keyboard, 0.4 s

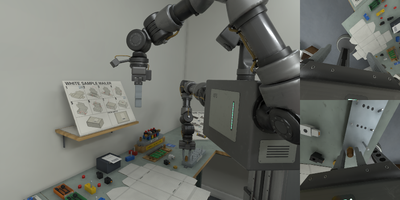R 275 550 1186, 0 100 0, 99 0 -12, 29. L -41 83 630, 0 100 0, -8 0 100, 110. Camera 605, 0 12 99, 100 -3 0

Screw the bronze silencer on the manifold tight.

R> r1 q47
